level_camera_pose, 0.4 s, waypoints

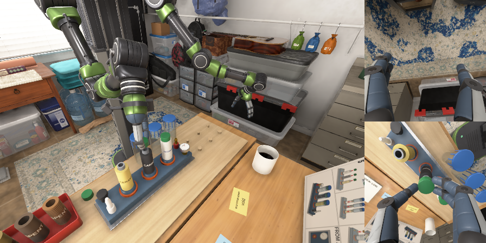R -122 336 369, 0 100 0, -16 0 99, 26, tips 0 -22 145, 12 21 146, -12 22 146. L 388 593 940, 0 100 0, -55 0 84, 126, tips 0 75 145, 12 -74 147, -12 -74 147. Base. Camera 1383, 0 59 81, 100 1 0
R470584342500600500484500599026t500500500i500500500m500500500 L597648485500600500445500584126t500500500i500500500m500500500 B500500500

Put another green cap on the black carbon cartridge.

R470585342500600500484500599012t500507498i500494499m500494498
